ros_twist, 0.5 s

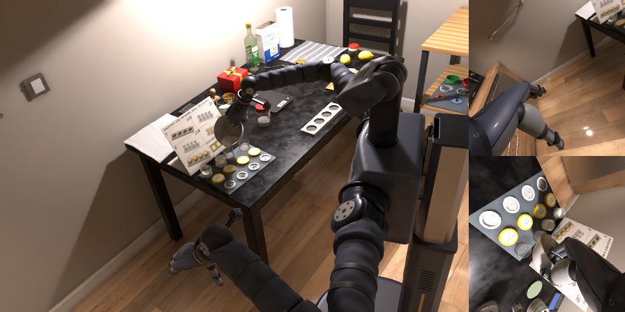R 660 -428 904, 25 -58 -77, 44 78 -45, 0, tips 15 39 124, 22 56 125, 5 50 126, -13 49 122, -27 52 109. L 431 399 1028, 0 0 -100, -99 17 0, 96, tips 15 12 123, 21 -106 124, 4 -106 125, -13 -107 122, -28 -104 102. Base. Camera -2 895 1875, 38 -69 -61, -92 -37 -15

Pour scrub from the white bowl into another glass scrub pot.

right_twist: {linear: {x: 0.004, y: 0.030, z: 0.000}, angular: {x: -0.48, y: 0.06, z: -0.14}}
right_gripper: {position: 0.000}
right_thumb: {thumb_x: 0.000, thumb_y: 0.000, thumb_z: 0.000}
right_index: {index_x: 0.000, index_y: 0.000, index_z: 0.000}
right_middle: {middle_x: 0.000, middle_y: 0.000, middle_z: 0.000}
right_ring: {ring_x: 0.000, ring_y: 0.000, ring_z: 0.000}
right_little: {little_x: 0.000, little_y: 0.000, little_z: 0.000}
left_twist: {linear: {x: 0.000, y: 0.000, z: 0.000}, angular: {x: 0.00, y: 0.00, z: 0.00}}
left_gripper: {position: 0.096}
left_thumb: {thumb_x: 0.000, thumb_y: 0.000, thumb_z: 0.000}
left_index: {index_x: 0.000, index_y: 0.000, index_z: 0.000}
left_middle: {middle_x: 0.000, middle_y: 0.000, middle_z: 0.000}
left_ring: {ring_x: 0.000, ring_y: 0.000, ring_z: 0.000}
left_little: {little_x: 0.000, little_y: 0.000, little_z: 0.000}
cmd_vel: {linear: {x: 0.000, y: 0.000}, angular: {z: 0.000}}
